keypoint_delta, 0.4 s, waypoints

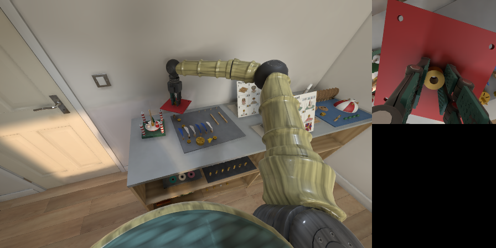R -69 473 745, 1 100 -1, 92 -1 -38, 25. Base. Head -21 42. Camera 1488, 0 68 74, 100 0 0

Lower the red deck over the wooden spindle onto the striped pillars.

R432483487503500481494501522 B500500500
